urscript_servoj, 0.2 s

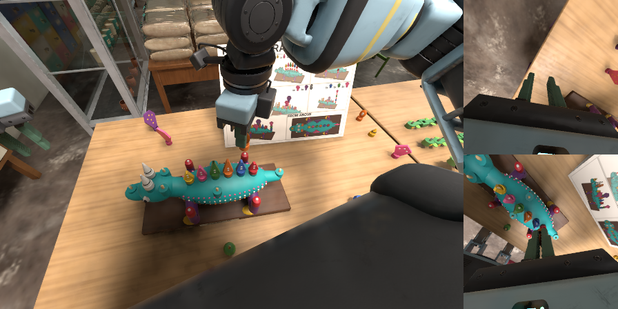R joints 131 39 -83 120 104 -98 38, 410 -142 211, 0 -1 -100, 71 -71 1, 6. L joints 139 37 -112 76 -72 83 42, 611 280 163, 0 -1 -100, 12 -99 1, 27. Torso joints 365. Base. Camera 197 -29 478, 56 -24 -80, -39 -92 0
servoj([2.2889, 0.6765, -1.4510, 2.0973, 1.8233, -1.7145, 0.6594]) # right
rq_move(242) # right
servoj([2.4248, 0.6512, -1.9600, 1.3209, -1.2649, 1.4541, 0.7258]) # left
rq_move(193) # left
set_torso([0.365])
set_base([0.000, 0.000, 0.0000])

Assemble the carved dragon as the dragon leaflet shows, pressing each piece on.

servoj([2.2768, 0.4771, -1.4312, 1.9849, 1.8166, -1.7096, 0.5484]) # right
rq_move(255) # right
servoj([2.4192, 0.6510, -1.9613, 1.3205, -1.2658, 1.4497, 0.7253]) # left
set_torso([0.367])
set_base([0.000, 0.000, -0.0002])
